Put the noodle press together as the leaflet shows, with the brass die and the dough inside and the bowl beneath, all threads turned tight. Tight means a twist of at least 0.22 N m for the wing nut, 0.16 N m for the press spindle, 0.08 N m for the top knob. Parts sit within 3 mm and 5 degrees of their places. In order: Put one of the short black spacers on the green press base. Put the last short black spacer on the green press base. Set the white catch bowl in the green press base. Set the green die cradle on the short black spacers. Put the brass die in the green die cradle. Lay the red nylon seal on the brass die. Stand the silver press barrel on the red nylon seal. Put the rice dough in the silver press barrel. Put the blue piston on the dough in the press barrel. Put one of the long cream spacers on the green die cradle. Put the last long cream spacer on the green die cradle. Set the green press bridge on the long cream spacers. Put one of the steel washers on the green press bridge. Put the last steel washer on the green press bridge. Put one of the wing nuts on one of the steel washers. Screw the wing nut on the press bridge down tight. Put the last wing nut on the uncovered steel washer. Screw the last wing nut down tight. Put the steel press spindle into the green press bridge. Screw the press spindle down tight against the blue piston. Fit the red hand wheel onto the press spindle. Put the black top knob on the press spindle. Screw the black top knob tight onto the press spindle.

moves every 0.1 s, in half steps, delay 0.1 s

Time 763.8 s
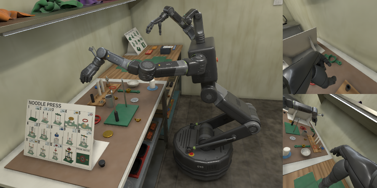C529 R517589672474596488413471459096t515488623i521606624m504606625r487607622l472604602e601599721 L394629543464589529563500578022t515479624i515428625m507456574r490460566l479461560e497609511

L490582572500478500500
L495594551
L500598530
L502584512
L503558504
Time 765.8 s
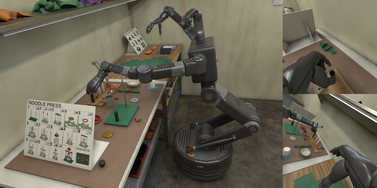C529 R517589672474596488414471459096t515488623i521606624m504606625r487607622l472604602e602599721 L391659558460588524553500585022t515479624i515428625m507456574r490460566l479461560e494621529

L502530498
L502516500
hold
L504498497
Lt500498500i500502500
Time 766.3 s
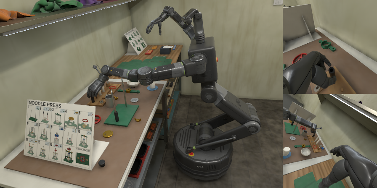C529 R517589672474596488414471459096t515488623i521606624m504606625r487607622l472604602e602599721 L391666558460588525553500585022t515479624i515428625m507456574r490460566l479461560e494624530

Lt500495500i500505500
hold
Lt500496500i500505500
L502498500t500497500i500505500
Lt500497500i500505500
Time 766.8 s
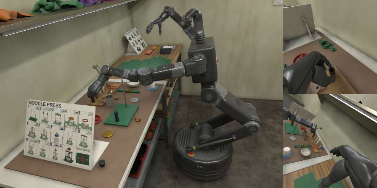C529 R517589672474596488414471459096t515488623i521606624m504606625r487607622l472604602e602599721 L391666557460589524553500585014t515474624i516433625m507456574r490460566l479461560e494624529

Lt500496500i500505500
Lt500496500i500505500
Lt500499500i500501500
Lt500497499i500505498
Lt500493498i501509497m500500498r500500497l500500498
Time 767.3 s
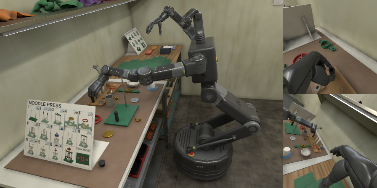C529 R517589672474596488414471459096t515488623i521606624m504606625r487607622l472604602e602599721 L391666558460589524553500585009t515471625i515438626m507456574r490460566l479461560e494624530

Lt501489497i502511496m500500497
Lm500500497r500500497l501500497
Lt501488497i502510497m500500497r500500497
Lm500500497l501499497
Lm500500497r500500497
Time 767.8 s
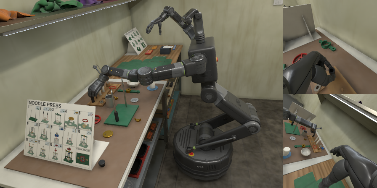C529 R517589672474596488414471459096t515488623i521606624m504606625r487607622l472604602e602599721 L391666558460589524553500585008t515470624i516440625m507456570r491460562l479461557e494624530

hold
Lt501489497m500500497r499500497l500500498
L502478498
L502446498m500500497r500499498l500500498
L506414497e497456494
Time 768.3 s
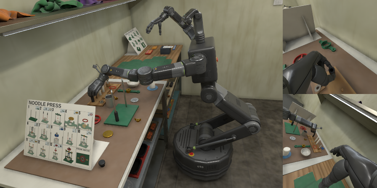C529 R517589672474596488414471459096t515488623i521606624m504606625r487607622l472604602e602599721 L391663557460589524552500585007t515470624i516439625m507456566r490460558l479460553e494624529

L513396494m500499498r500499499l500499499e500446486
L526394486
L543400478500504500500m500499498r499499499l500499499
L560412469500508500500
L571424462500510500500
